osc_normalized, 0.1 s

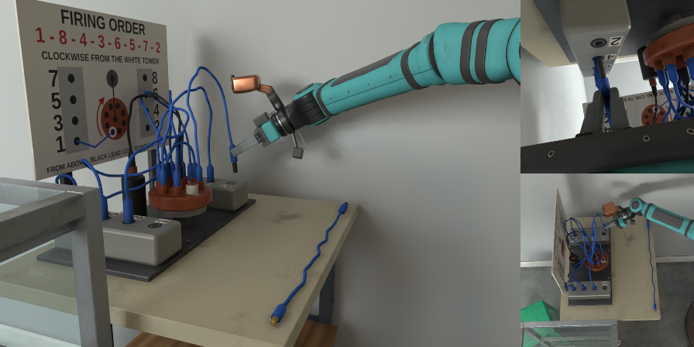R 687 -676 956, 85 -7 -53, 7 100 -2, 10. Camera 571 387 1142, 5 -97 -22, -100 -5 0

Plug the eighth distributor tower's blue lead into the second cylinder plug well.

[0.008, 0.000, -0.021, 0.005, -0.015, -0.002, 1.00]
